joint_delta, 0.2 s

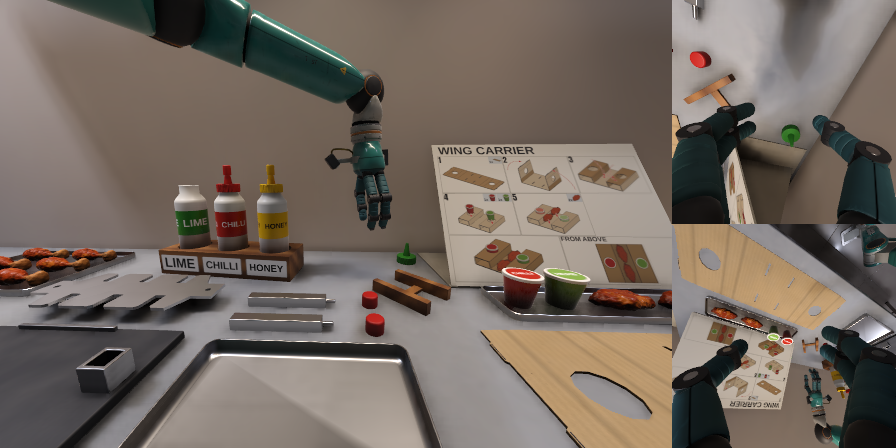R joints 94 85 -50 103 -65 82 69, 492 -232 251, 18 42 -89, -92 40 0, 82, tips 0 -50 145, 12 49 147, -12 49 147. L joints 119 66 -106 80 -67 71 81, 588 274 113, 7 -4 -100, 66 75 2, 64, tips 0 41 145, 12 -40 146, -12 -40 146. Torso joints 443. Base. Head 37 11. Camera 179 56 188, 79 59 -19, 60 -80 0

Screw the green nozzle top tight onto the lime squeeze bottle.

R499500500500500500500501t500500500i500500500m500500500 L465414506379517489552501t500500500i500500500m500500500 B500500500
